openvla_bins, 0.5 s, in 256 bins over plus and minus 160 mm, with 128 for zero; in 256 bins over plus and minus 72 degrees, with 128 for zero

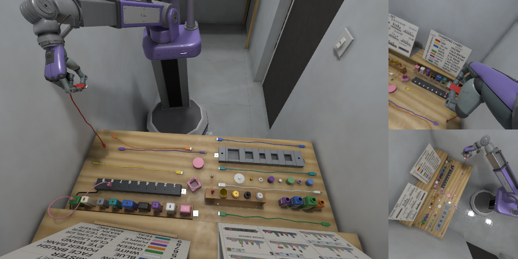R -362 -132 615, 33 54 77, -8 83 -55, 0, tips 18 34 104, 19 61 105, 7 33 70, -8 29 64, -17 31 56. Base. Camera 891, -2 -55 -83

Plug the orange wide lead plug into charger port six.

168 115 179 128 128 128 0 128 130 126 128 125 126 128 128 128 128 128 128 128 128 128 128 128 128
